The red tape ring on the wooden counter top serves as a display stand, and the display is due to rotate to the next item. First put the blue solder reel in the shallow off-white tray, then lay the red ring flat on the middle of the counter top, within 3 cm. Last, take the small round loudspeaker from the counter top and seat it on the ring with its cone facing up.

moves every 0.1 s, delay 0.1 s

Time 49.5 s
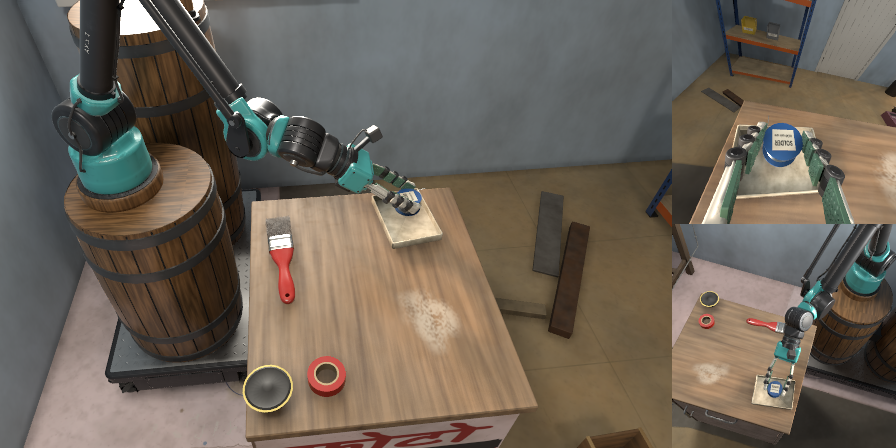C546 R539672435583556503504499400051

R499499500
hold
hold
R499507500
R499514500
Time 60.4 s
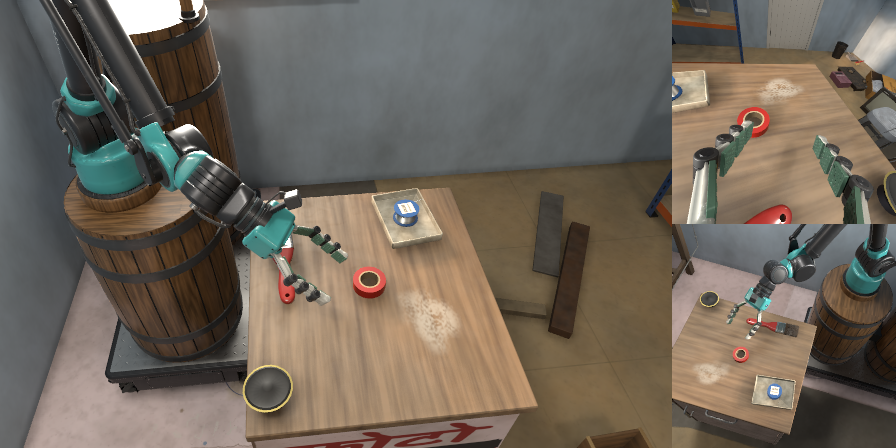C546 R495669377575560473466500406095

R468498463499509499500
R468498463499509499500
R468498463499509499500
R468499463499508499500
R469499463499508499500
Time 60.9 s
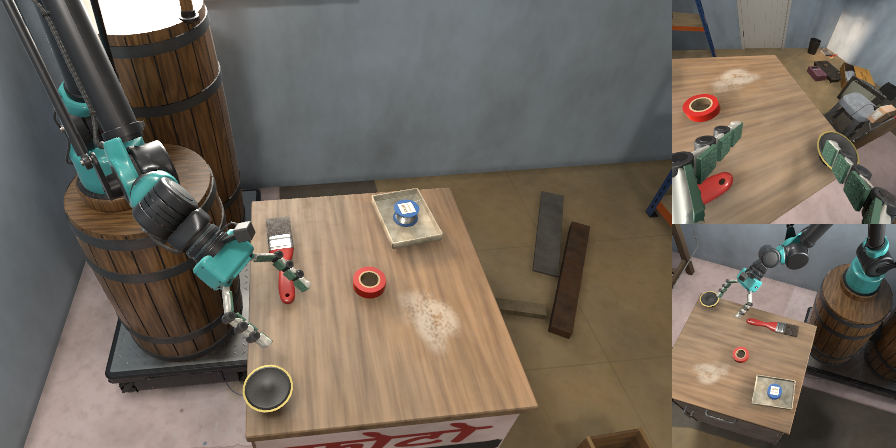C546 R480669358572558462453500412110

R471498465499508499500
R476498472499507499500
R481498479499506500500
R488499487499504500500
R493499493
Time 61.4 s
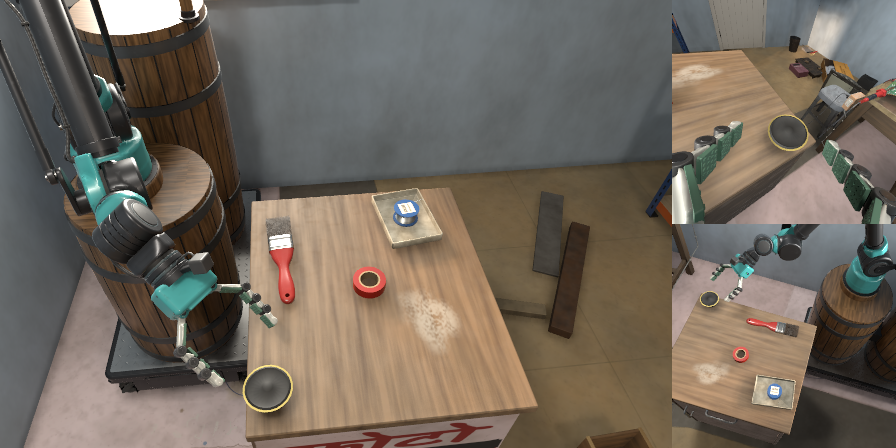C546 R466668342567557453443500418110

R497499498500501500500
hold
hold
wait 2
R501499501
hold
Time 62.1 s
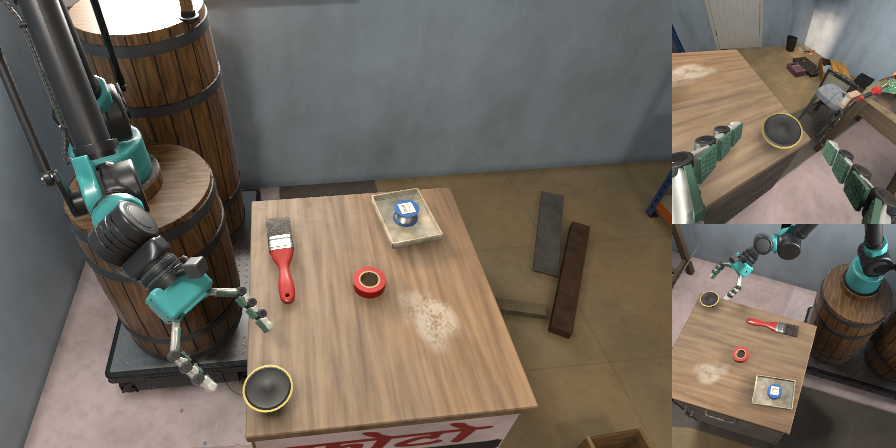C546 R465669341567557452442500419110

hold
hold
R506506496
R513515491
R517520488
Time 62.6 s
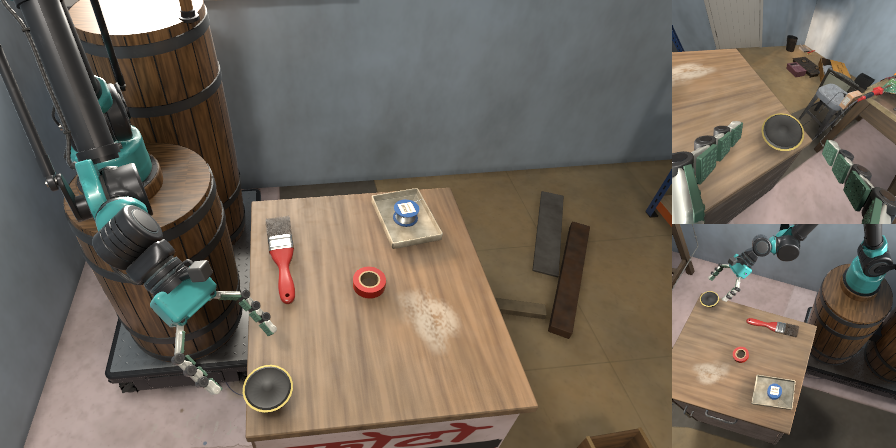C546 R467671340567557452442500419110

R516520488
R513516491
R510511494
hold
R500500500
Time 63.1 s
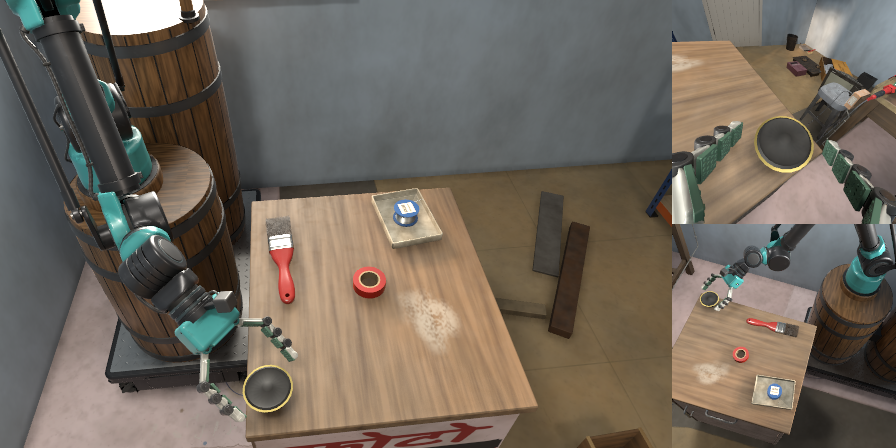C546 R475680335567556452442500419110

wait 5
R499498500
hold
hold
hold
R500499501500500500460
R500499501500500500460
R500498501500500500460
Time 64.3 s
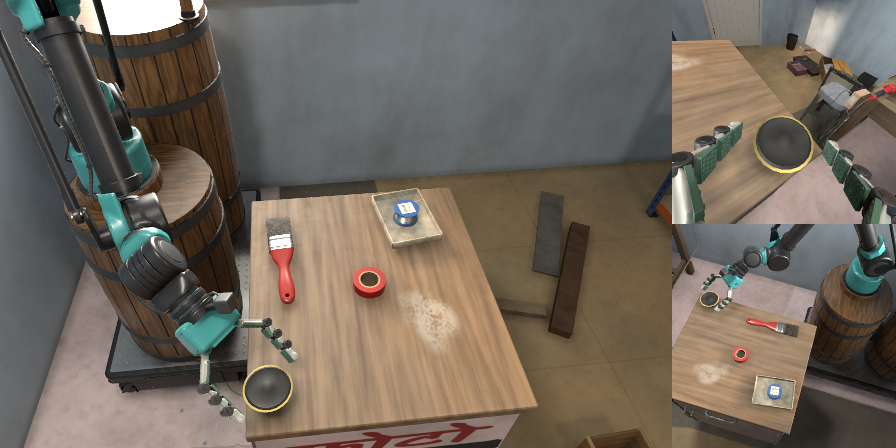C546 R475680335567557452442500419110

hold
R499498500500500500460
R499499500500500500468
hold
hold
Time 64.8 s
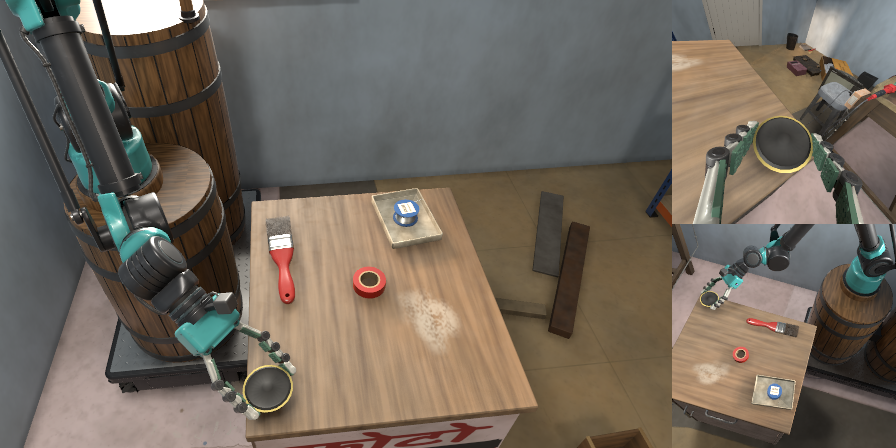C546 R475680334567557452442500419074

hold
hold
R500499501499500500490
hold
R500499501500500500500
hold
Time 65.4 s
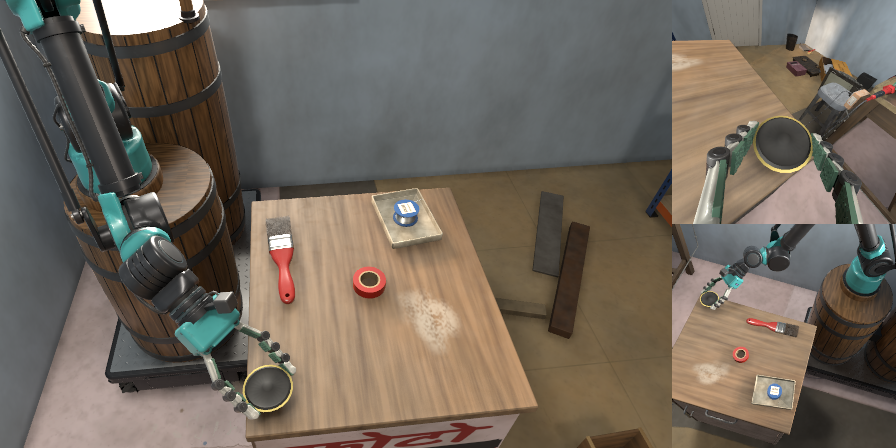C546 R475680335567557452442500419074

hold
R501485502
R503472505500499500500
R509465515500497500500
R517465524499495499500
R524475533499494499500
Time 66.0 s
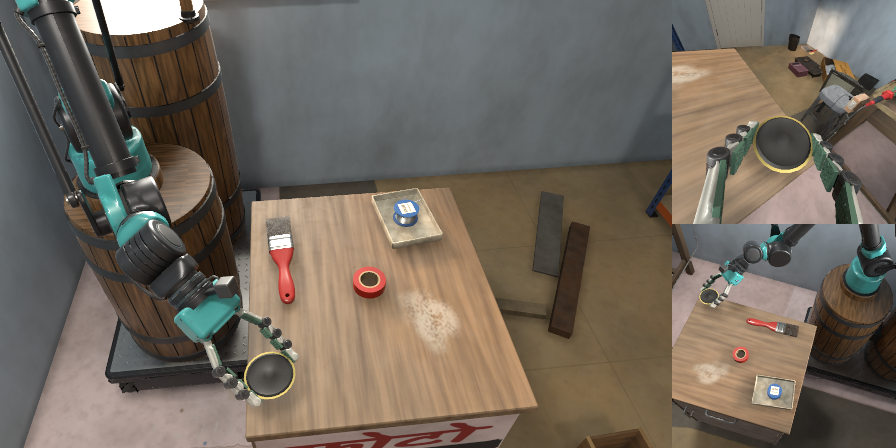C546 R477671337568557454443500418074

R528487538500493499500
R530494540500492499500
R530497541500491499500
R530498541500491500500
R530499541500491500500
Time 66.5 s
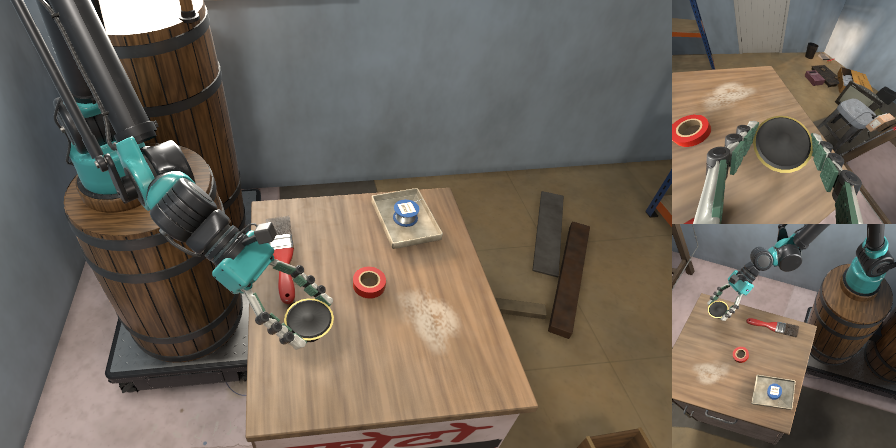C546 R492664357573557462455500411074

R530499541500491500500
R530498541500491499500
R529499540501492499500
R527501538501492500500
R522503531500493500500
